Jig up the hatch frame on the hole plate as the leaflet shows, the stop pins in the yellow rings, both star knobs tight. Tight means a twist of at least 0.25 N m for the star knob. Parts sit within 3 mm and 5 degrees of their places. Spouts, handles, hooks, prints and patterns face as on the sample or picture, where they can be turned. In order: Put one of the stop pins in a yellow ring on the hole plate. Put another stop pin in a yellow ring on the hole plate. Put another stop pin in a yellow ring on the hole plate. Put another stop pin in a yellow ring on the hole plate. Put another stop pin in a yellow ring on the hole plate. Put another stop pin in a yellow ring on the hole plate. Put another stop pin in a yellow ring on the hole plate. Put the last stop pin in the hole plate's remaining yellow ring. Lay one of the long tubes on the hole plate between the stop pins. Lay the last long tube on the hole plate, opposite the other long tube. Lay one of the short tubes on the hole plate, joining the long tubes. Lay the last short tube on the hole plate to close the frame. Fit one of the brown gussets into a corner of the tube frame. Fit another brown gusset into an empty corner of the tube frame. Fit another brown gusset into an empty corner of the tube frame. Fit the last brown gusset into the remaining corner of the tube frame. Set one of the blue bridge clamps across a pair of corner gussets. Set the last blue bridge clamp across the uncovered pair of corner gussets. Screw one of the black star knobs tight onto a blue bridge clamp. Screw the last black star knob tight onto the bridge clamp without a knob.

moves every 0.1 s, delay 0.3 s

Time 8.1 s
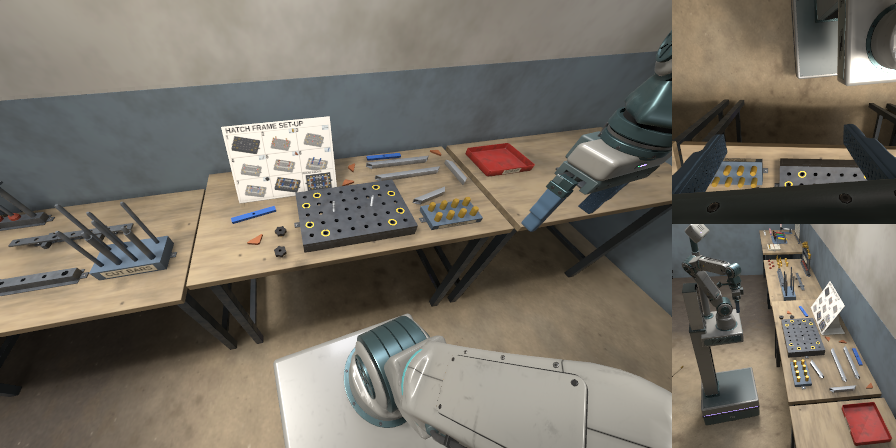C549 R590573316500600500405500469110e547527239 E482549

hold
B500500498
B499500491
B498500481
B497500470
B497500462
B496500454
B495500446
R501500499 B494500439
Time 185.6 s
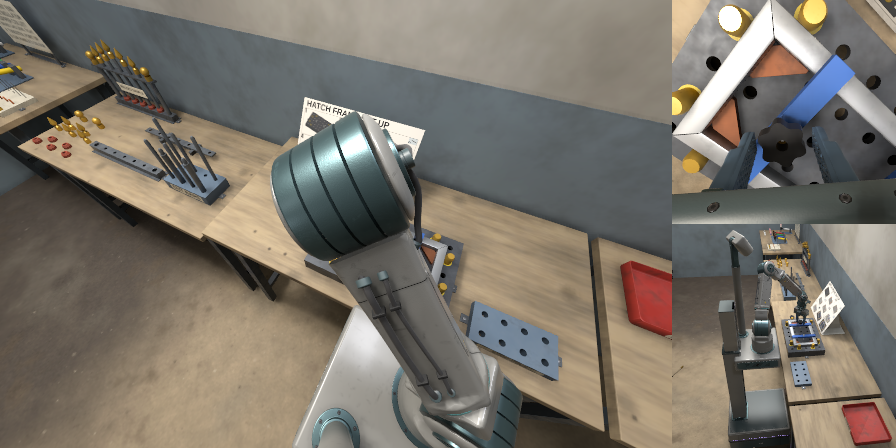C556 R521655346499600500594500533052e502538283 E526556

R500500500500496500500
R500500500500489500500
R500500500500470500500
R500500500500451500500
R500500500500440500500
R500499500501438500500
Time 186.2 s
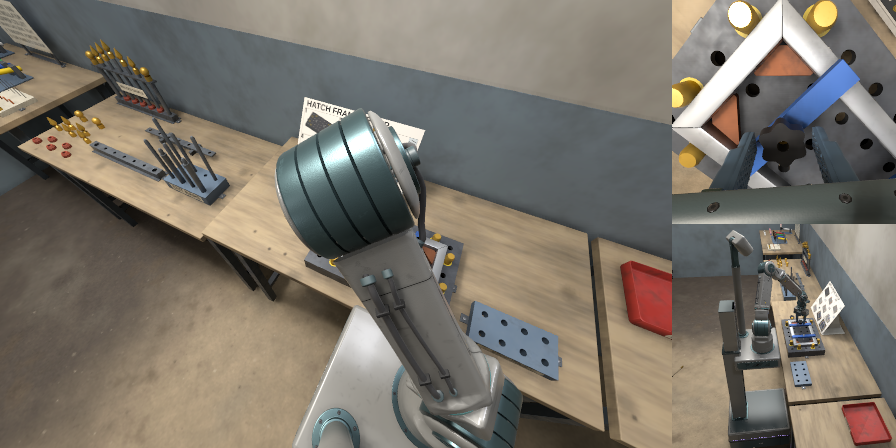C556 R521655346499600500580500560052e504537284 E526556

R500499500501438500500
R501500499500439500500
R500500500500439500500
R500500500500438500500
R500499500500438500500
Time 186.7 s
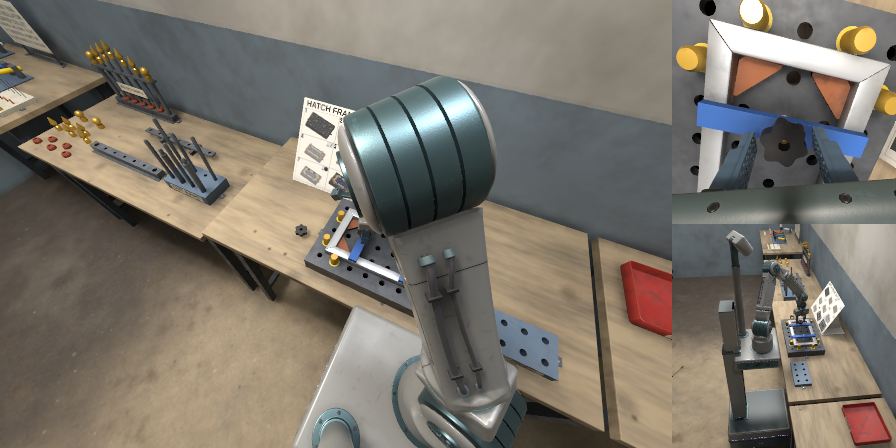C556 R521656346500600500482500598052e517532286 E526556

R500500500500439500500
R500500500500439500500
R501500499500438500500e514498503
R500500500500438500500
R500500500500439500500
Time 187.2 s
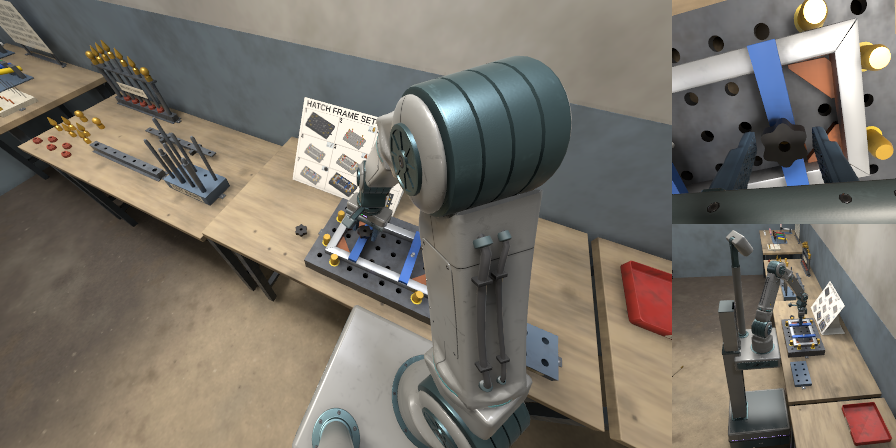C556 R521655346500600500407500538052e527530289 E526556

R500499500500439500500
R501499500500438500500
R500500500500438500500
R500501500500439500500
R500500499500439500500
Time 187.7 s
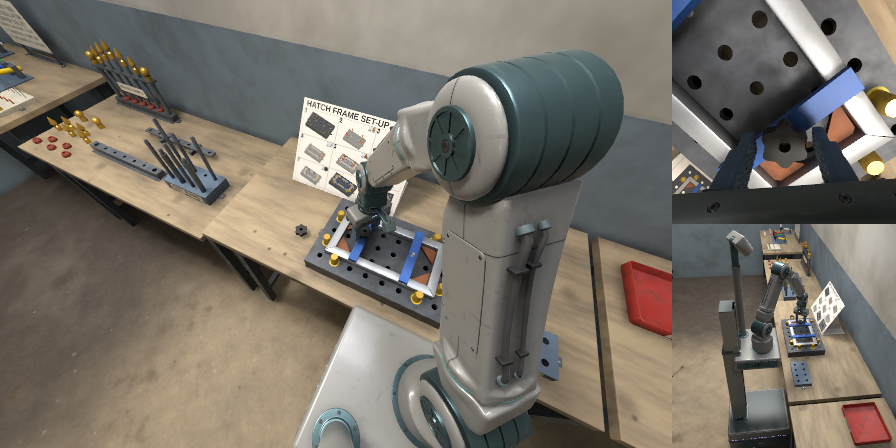C556 R521655346500600500434500425052e535529291 E526556

R500500499500438500500
R500500500500438500500
R500500501500439500500e514501504
R500500500500439500500
R500500499500438500500
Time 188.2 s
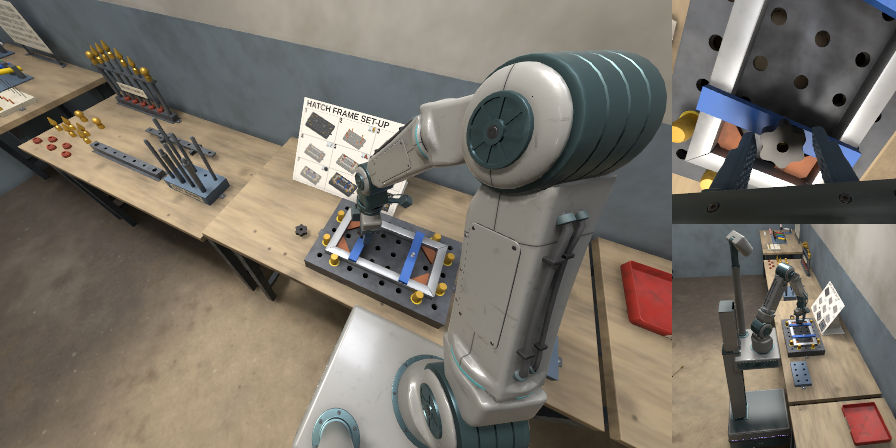C556 R521655346500600500528500404052e544529293 E526556

R501500500500438500500
R501500500500438500500
R500500500500439500500
R500500500500442500500
R500500500500460501500
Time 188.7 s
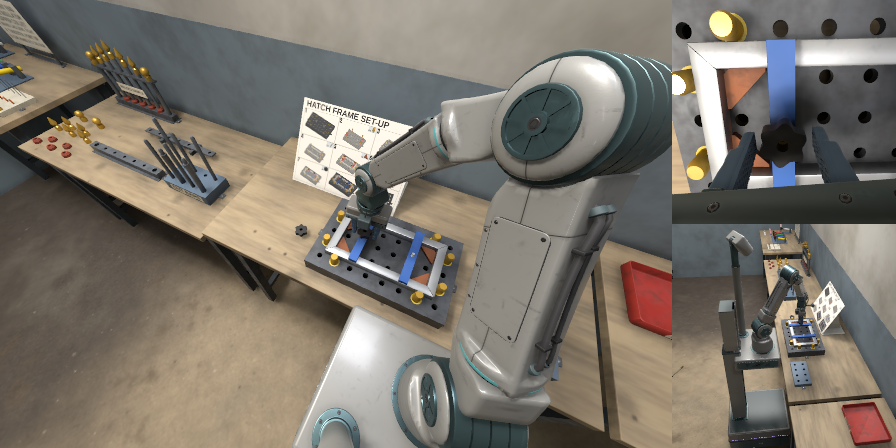C556 R521655346500600500599500483052e553531296 E526556

R500500500500479501460
R500500499500493500460
R500500500500498500460
hold
hold
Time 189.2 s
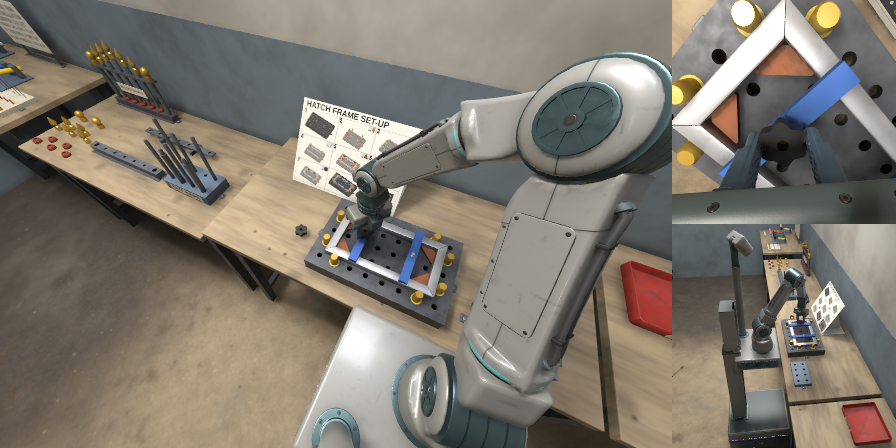C556 R521655346500600501590500543037e559533298 E526556

hold
R500500500500504500500
R500500500500511500500
R500500500500531500500
R500500500500550500500
R501500500500560500500
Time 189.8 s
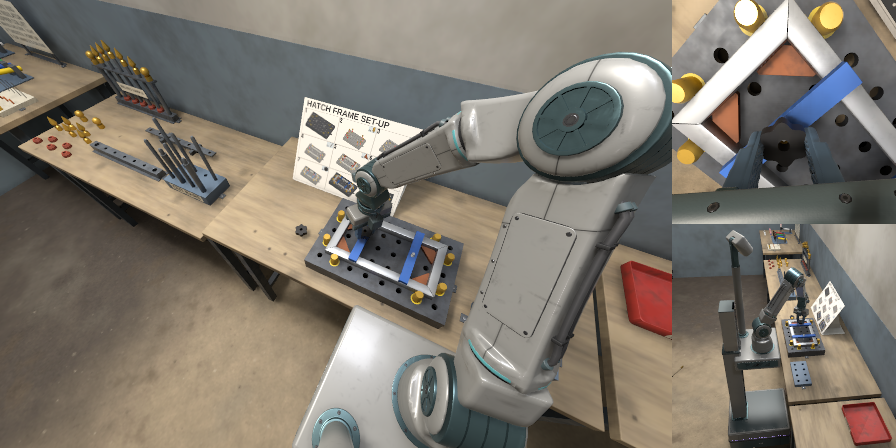C556 R521655346499600501592500540037e559533297 E526556

R501500500500561500500
R501500500500562500500
R501500500500562500500
R501500500500562500500
R501500500500562501500
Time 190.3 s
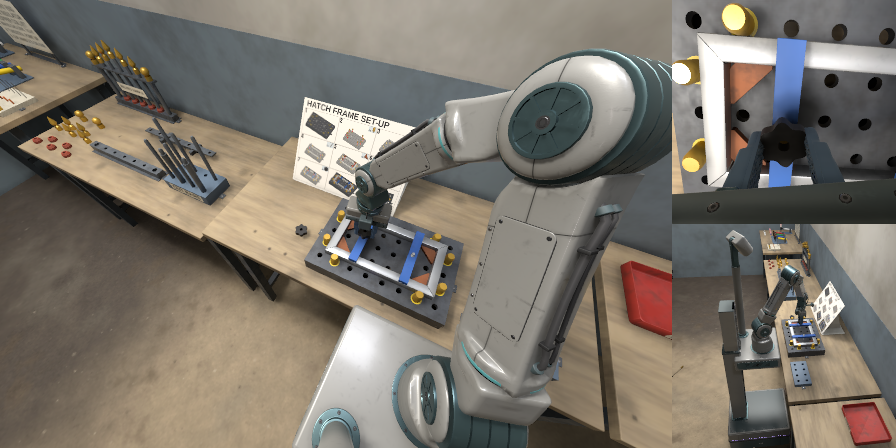C556 R521655346500600501581500441037e550530295 E526556

R501500500500562501500
R501500499500562501500e482498494
R501500499500562501500
R501500499500562501500
R502500499500561501500
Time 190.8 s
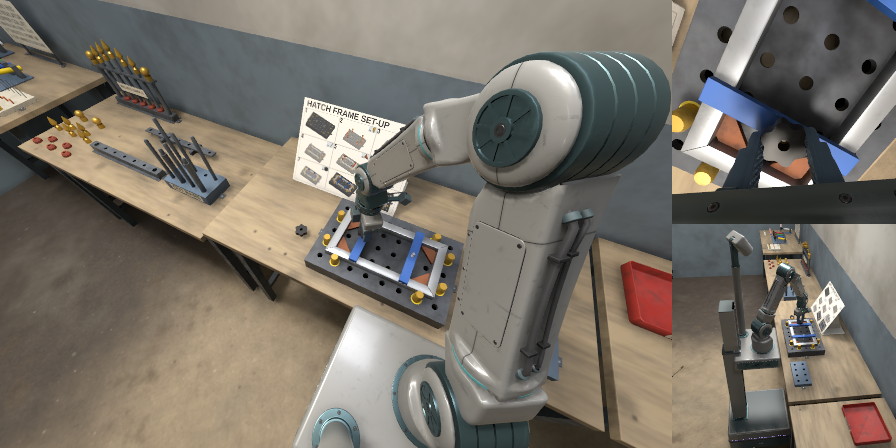C556 R521655346500600500482500402037e541529292 E526556

R501500499500561501500
R501500499500562500500
R501500499500562500500
R501500499500562501500
R501500499500562501500e481502495
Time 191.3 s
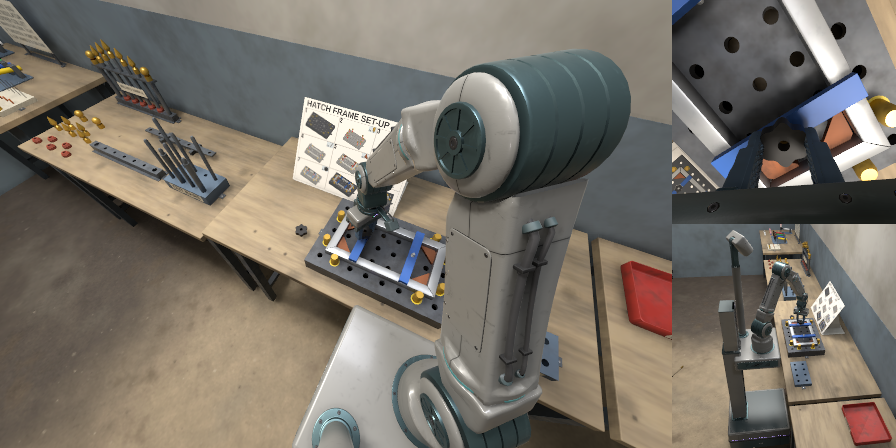C556 R521656346500600500408500462037e532529290 E526556

R501500499500562500500
R501500499500562500500
R501500499500561501500
R501500499500561500500
R500500499500562500500
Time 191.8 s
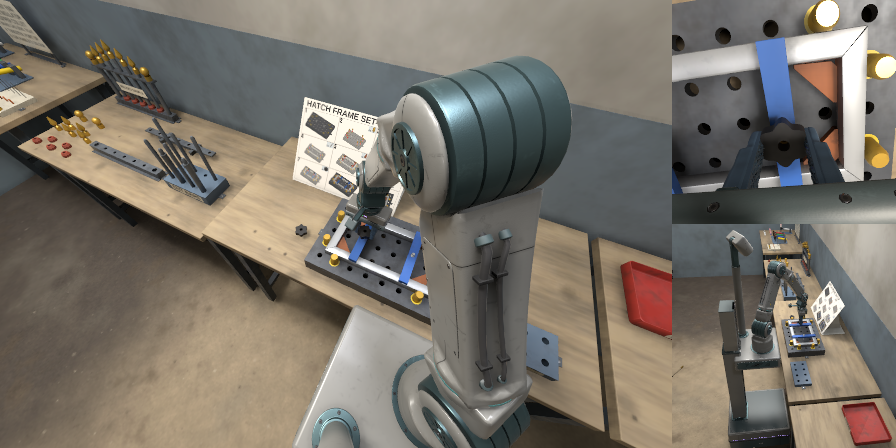C556 R521656346500600500426500567037e523531288 E526556

R500500499500562500500
R500500499500562500500
R501500499500561500500
R501500500500561500500e476510495
R501500500500558500500
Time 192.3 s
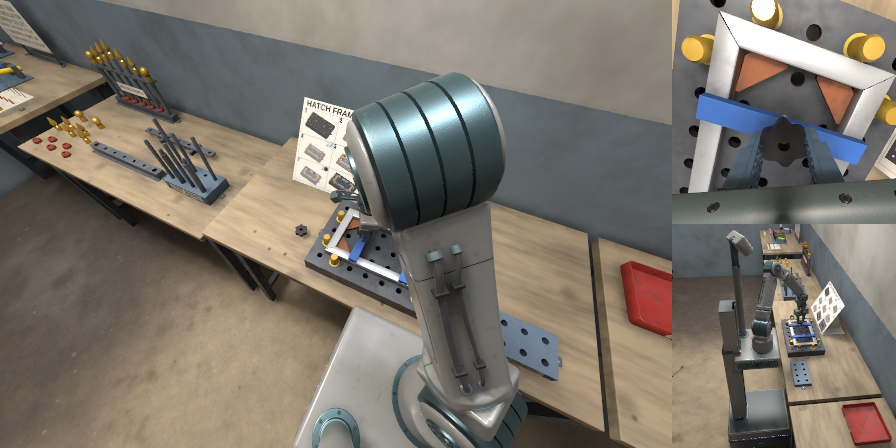C556 R521656346500600500527500596037e513533285 E526556

R501500500500541500500
R501500500500521500515
R501500500500508500500
hold
hold
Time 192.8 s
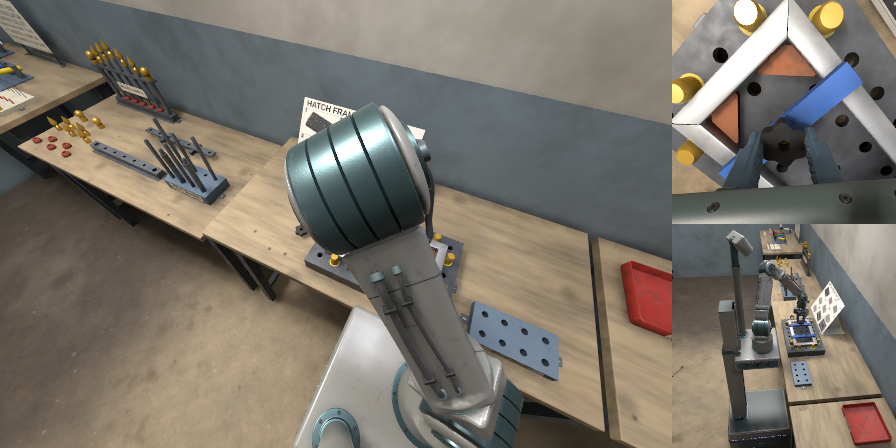C556 R521656346500600500593500537037e504537283 E526556

hold
hold
R500500500500486500500
R500500500500471500500
R500500500500456500500
R500499500500445500500
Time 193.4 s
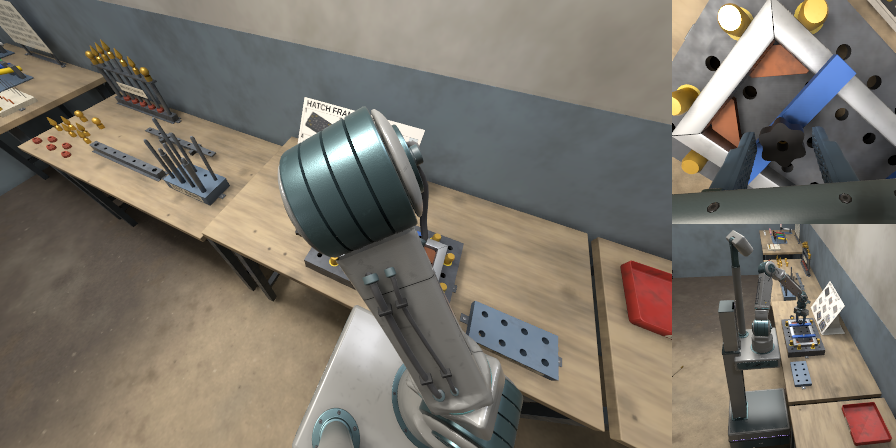C556 R521656346500600500594500534052e504537284 E526556

R500499500500440500500
R500499500500439501500
R500500500500438501500
R501500500500438500500e518495504
R500500500501438500500
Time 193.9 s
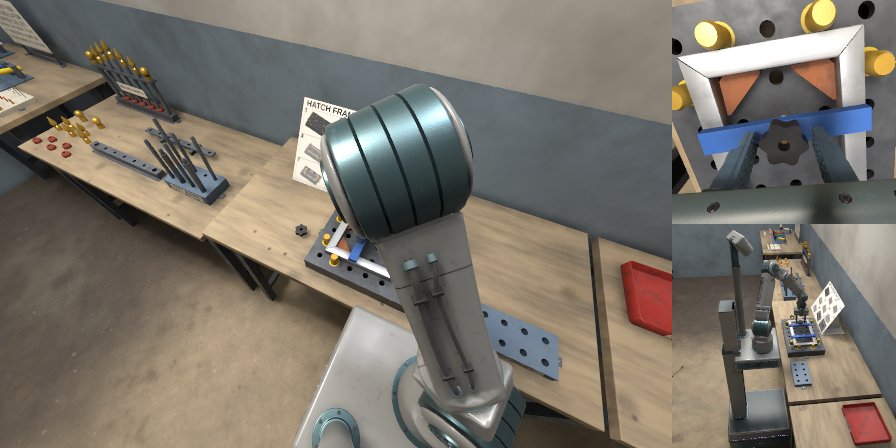C556 R521656346500600500531500595052e515532286 E526556

R500500500500439500500
R501500500500439500500
R500500500500438500500
R500500499500438500500
R500499500500439500500
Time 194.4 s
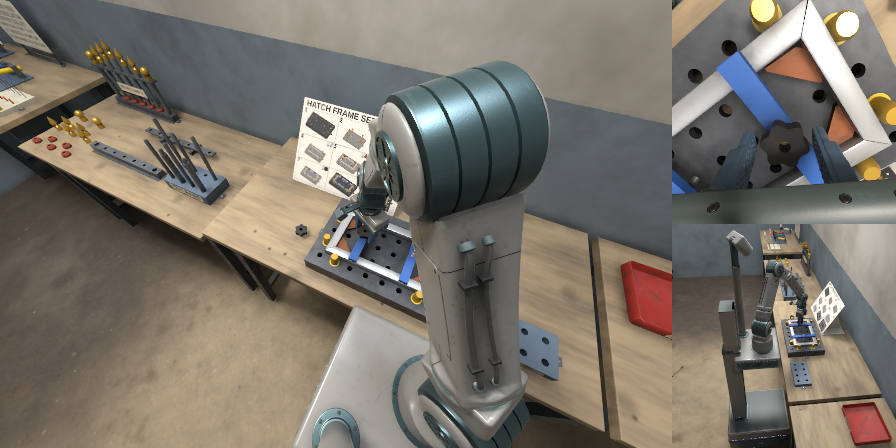C556 R521656346500600500421500561052e525530288 E526556

R500499500500439500500
R500500500500438500500
R500500500500438500500e513499504
R500500500500439500500
R500500500500439500500
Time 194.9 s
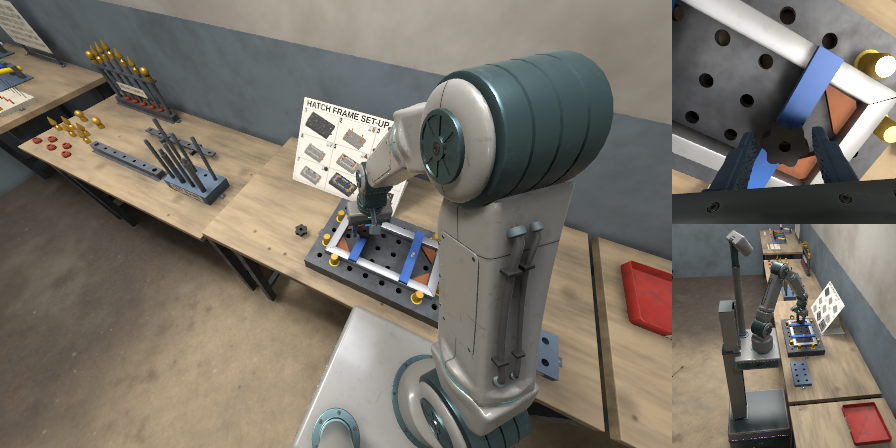C556 R521656346500600500410500456052e534529291 E526556

R501500500500438500500
R501500500500438500500
R500500499500439500500
R500500499500439500500
R500500500500438500500
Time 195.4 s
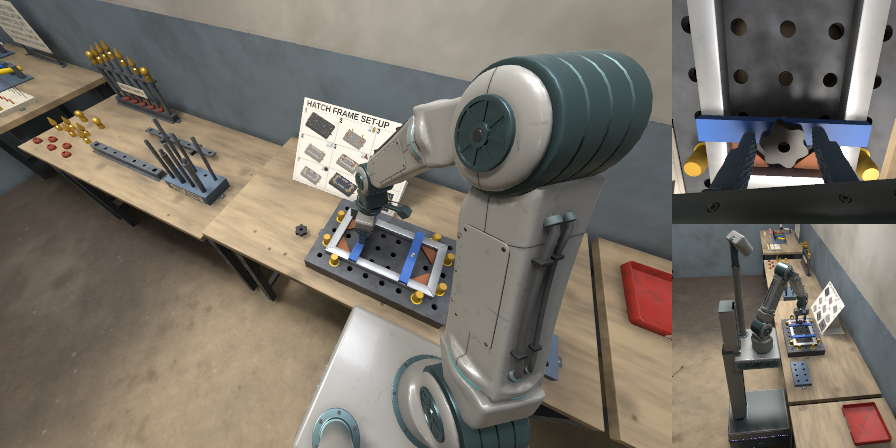C556 R521656346500600500489500401052e542529293 E526556

R500500500500438500500
R500500500500439500500e516503504
R500500500500439500500
R500500500500440500500
R500500500500450500500
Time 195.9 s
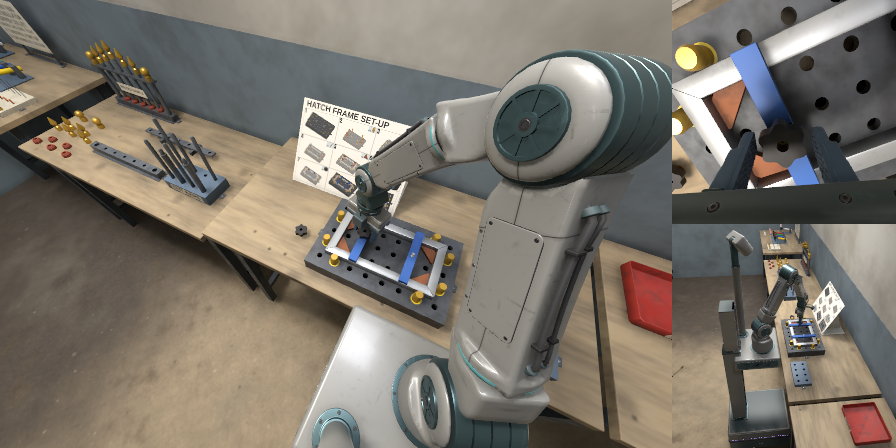C556 R521656346500600500585500447052e551531296 E526556

R500500500500463500460
R500500500500479501460
R501500500500493501461
hold
hold
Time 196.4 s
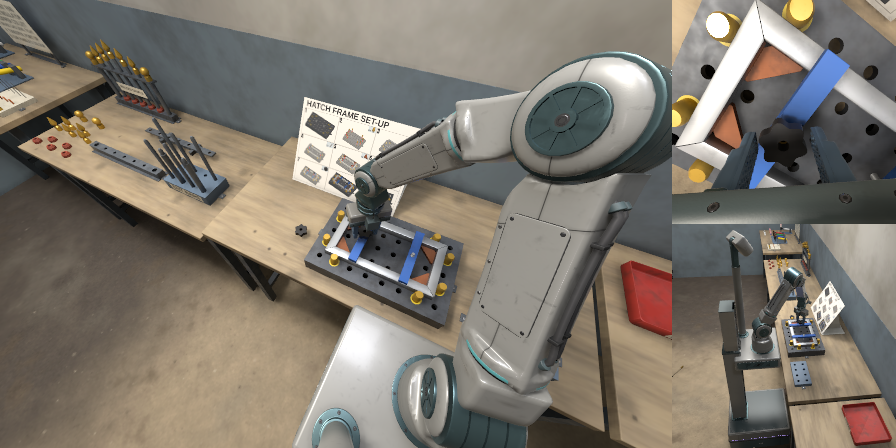C556 R521656346500600500595500531038e559533298 E526556

hold
R500500500500506500500
R500500500500515500500
R500500500500533501500
R501500500500551501500
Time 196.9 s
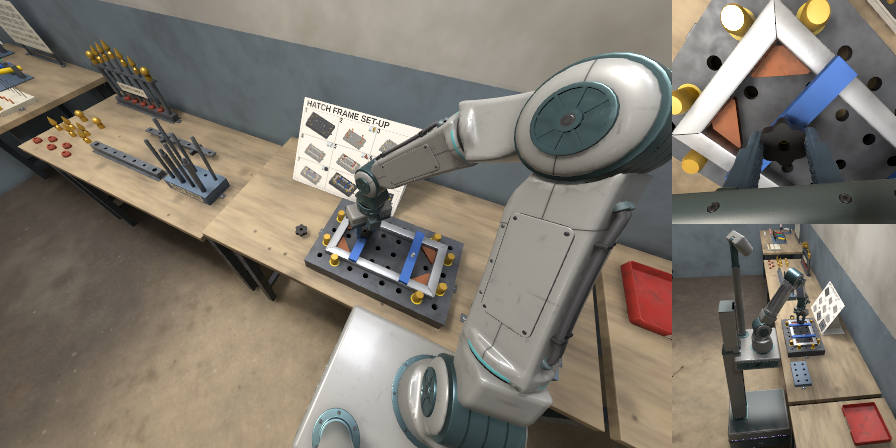C556 R521656346500600500595500531037e558533298 E526556

R501500500500560501500e479494493
R501500500500562501500
R501500500500562501500
R501500500500562501500
R501500500501562501500
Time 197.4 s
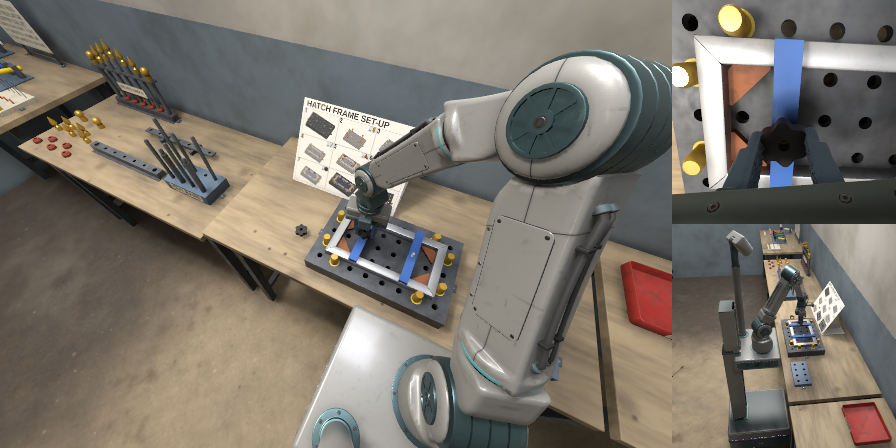C556 R521656346500600500579500439037e550531295 E526556

R501500500501562500500
R501500499501562500500
R501500499501562500500
R501500499501562500500
R501500499501562500500
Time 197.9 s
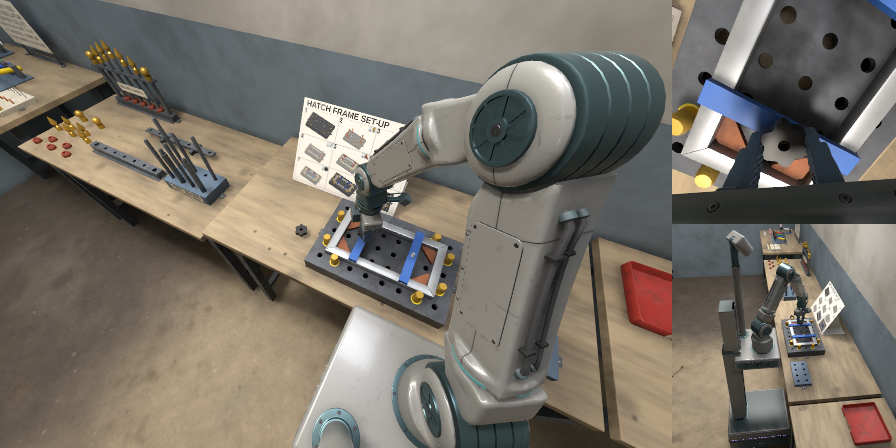C556 R521656346500600500480500402037e542529293 E526556

R501500499501562500500
R501500499500562500500e480500494
R501500499500562500500
R501500499500562500500
R501500499500562500500
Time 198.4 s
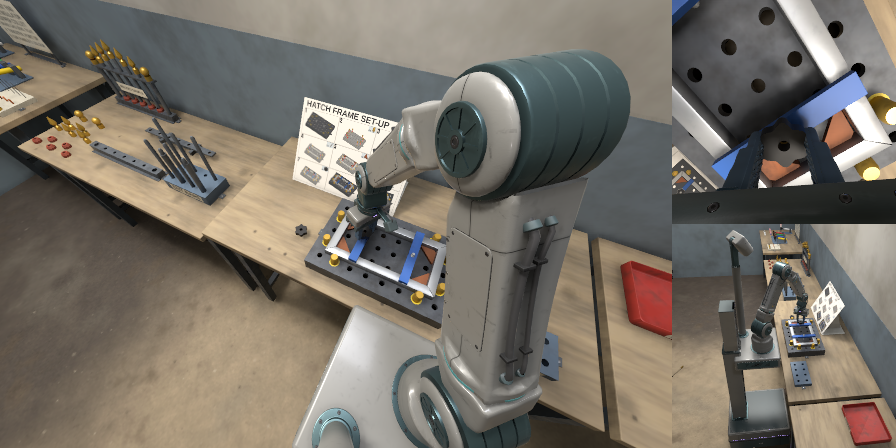C556 R521656346500600500403500476037e533529291 E526556

R501500499500562500500
R501500499500562500500
R501500499500561500500
R501500499500561500500
R501500499500562500500e478506495
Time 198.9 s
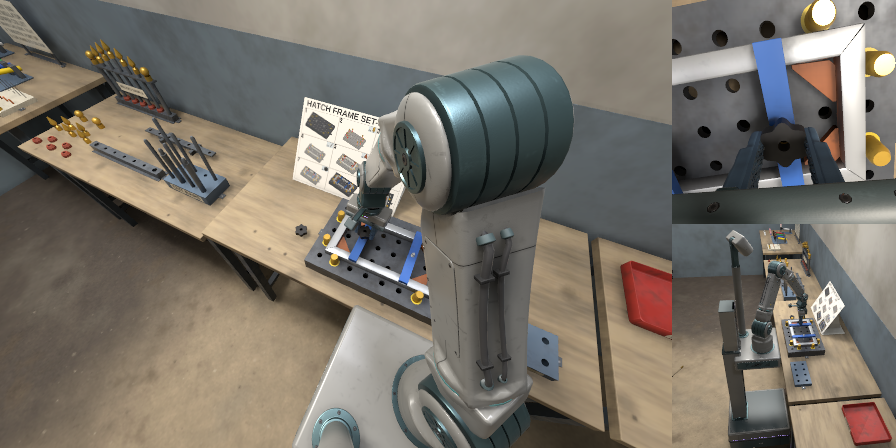C556 R521656346500600500428499569037e524530288 E526556

R501500499500562500500
R501500499500562500500
R501500499499562500500
R501500499500562501500
R501500499500561501500
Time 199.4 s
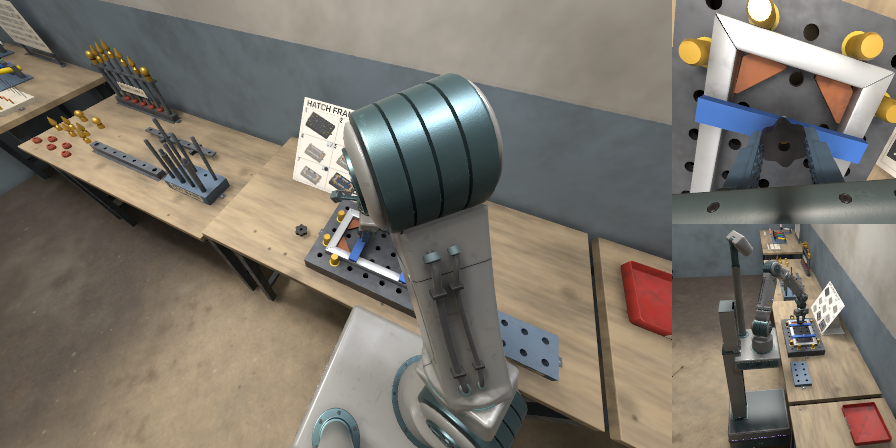C556 R521656346500600501541499591037e513533285 E526556

R501500500500558501500
R501500500500543501500e481510498
R501500500500525501500
R501500500500511501500
hold
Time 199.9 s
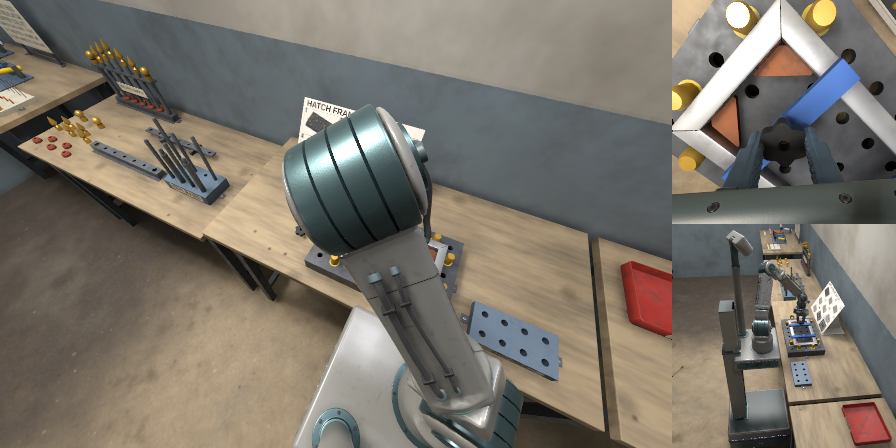C556 R521656346500600501597500522037e502538283 E526556

hold
R501500500500502501515
hold
hold
hold
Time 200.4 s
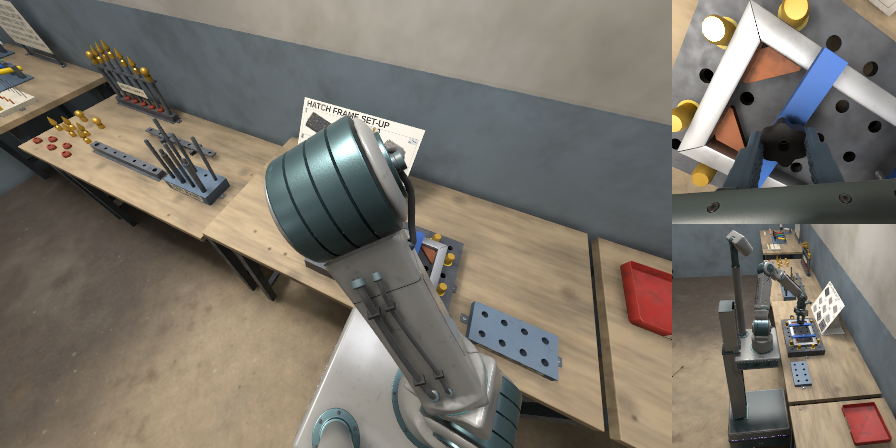C556 R521656346500600501599500517052e501539283 E526556

R499498500500499500500
R497488500500494500500
R493478502500487500500
R486476504500472500500
R480481506500456499500
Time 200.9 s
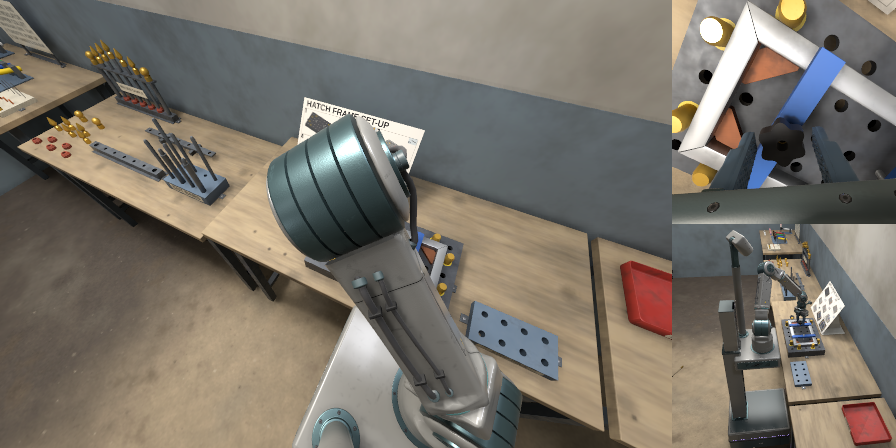C556 R520653346499600501598500522052e502538282 E526556

R474489509500447499500
R470496509500445500500
R467503510500444500500
R464508511500444500504
R462512512500444500500
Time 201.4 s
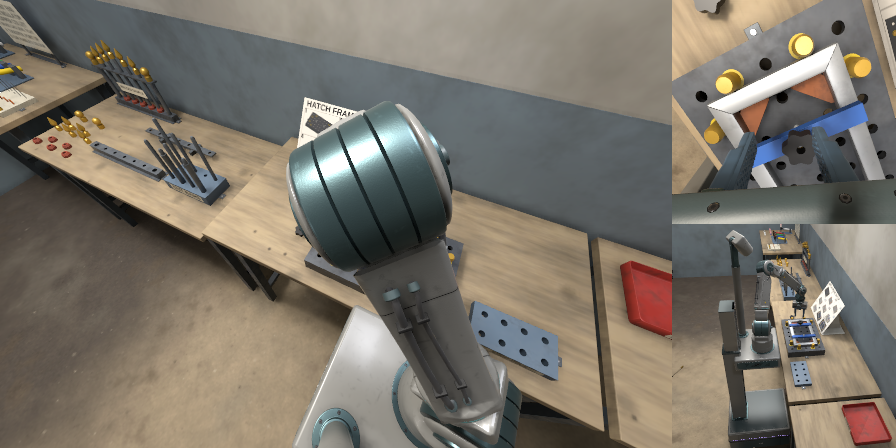C556 R508646350500600500549500587052e507533280 E526556

R462515512500444500500e493514517
R463518512500444500500e492516518
R463520511500444500500e493517521
R465521511500444501500e495517522
R468521510500444501500
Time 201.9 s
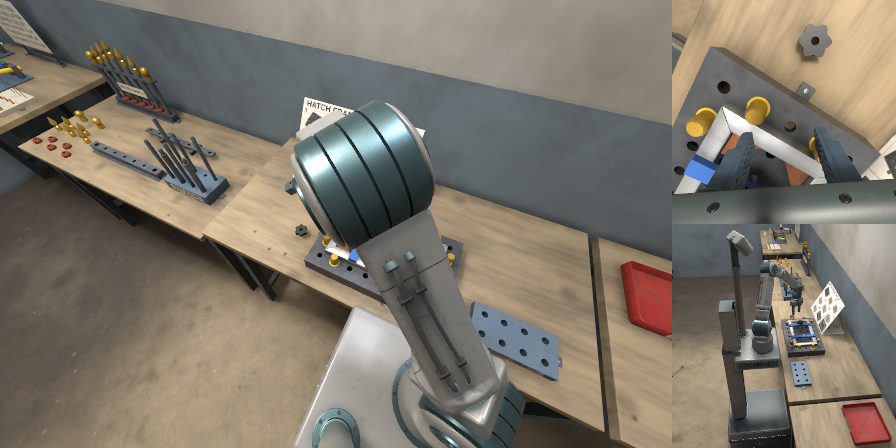C556 R490653356501600500460500592056e504539288 E526556

R472522509500446500500
R475521508500450500500
R482520506500461500500
R488516503500475500500
R494510501500488500500
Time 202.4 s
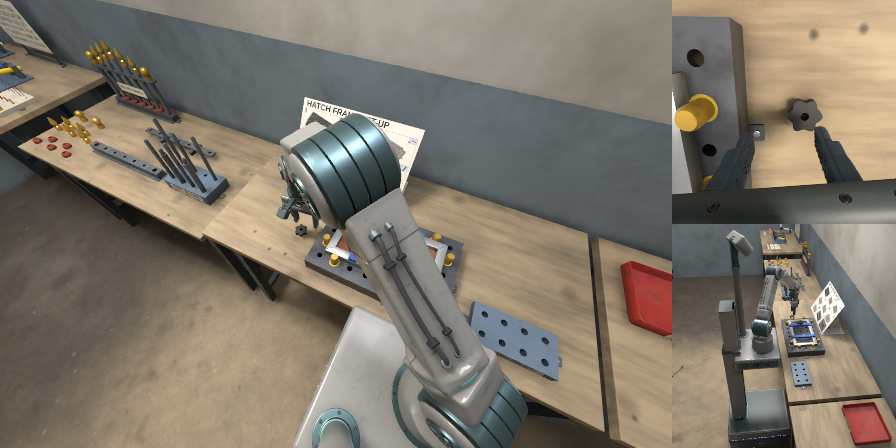C556 R474664361500600500402500518056e502549299 E526556

hold
hold
hold
R501512501
R501523501
